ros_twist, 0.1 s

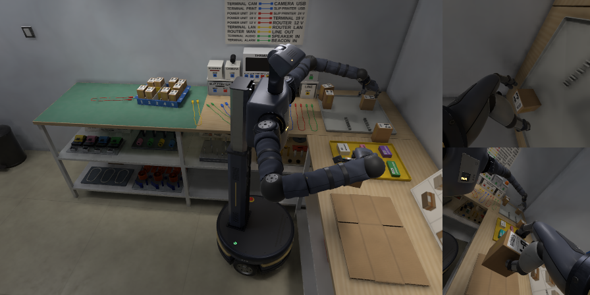R 429 -271 317, 0 34 -94, 0 94 34, 51, tips 15 13 124, 24 79 125, 7 79 125, -10 43 56, -22 41 51. L 543 678 152, -10 49 -87, -98 -19 1, 89, tips 15 5 124, 24 -99 125, 6 -99 125, -10 -40 66, -21 -40 59. Base. Camera 243 -1225 1091, -28 73 -62, 94 34 -3

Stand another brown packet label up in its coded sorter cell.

right_twist: {linear: {x: 0.000, y: 0.000, z: 0.000}, angular: {x: 0.00, y: 0.00, z: 0.00}}
right_gripper: {position: 0.036}
right_thumb: {thumb_x: 0.000, thumb_y: 0.000, thumb_z: 0.000}
right_index: {index_x: 0.000, index_y: 0.000, index_z: 0.000}
right_middle: {middle_x: 0.000, middle_y: 0.000, middle_z: 0.000}
right_ring: {ring_x: 0.000, ring_y: 0.000, ring_z: 0.000}
right_little: {little_x: 0.000, little_y: 0.000, little_z: 0.000}
left_twist: {linear: {x: 0.066, y: 0.210, z: -0.004}, angular: {x: 0.00, y: 0.00, z: 0.00}}
left_gripper: {position: 0.088}
left_thumb: {thumb_x: 0.000, thumb_y: 0.000, thumb_z: 0.000}
left_index: {index_x: 0.000, index_y: 0.000, index_z: 0.000}
left_middle: {middle_x: 0.000, middle_y: 0.000, middle_z: 0.000}
left_ring: {ring_x: 0.000, ring_y: 0.000, ring_z: 0.000}
left_little: {little_x: 0.000, little_y: 0.000, little_z: 0.000}
cmd_vel: {linear: {x: 0.000, y: 0.000}, angular: {z: 0.00}}
